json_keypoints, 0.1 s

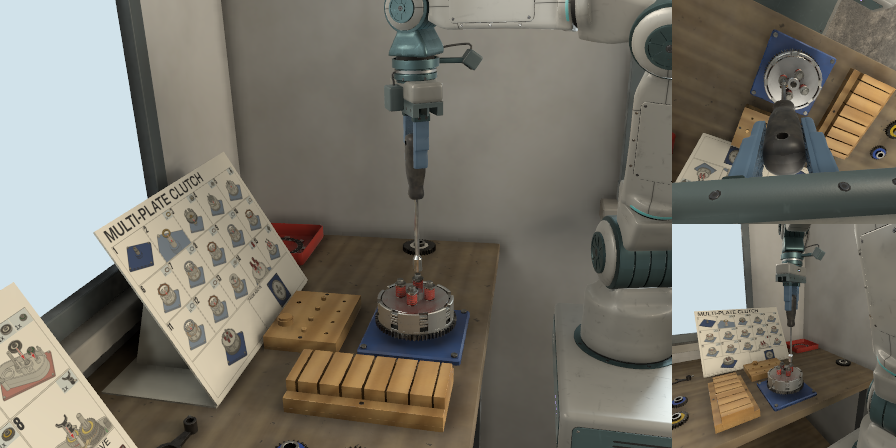R 397 42 1120, 0 1 -100, -47 88 1, 31. Base. Camera 230 1056 1402, 27 -90 -35, -96 -26 -6
{"arm": {"points": [396.0, 40.6, 1240.0, 408.7, 19.5, 1119.8, 384.5, 64.8, 1120.3]}, "base": [0.0, 0.0, 0.000]}

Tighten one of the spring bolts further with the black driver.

{"arm": {"points": [396.1, 41.3, 1243.6, 408.3, 26.1, 1123.4, 384.7, 59.8, 1123.8]}, "base": [-0.1, 0.0, 0.000]}
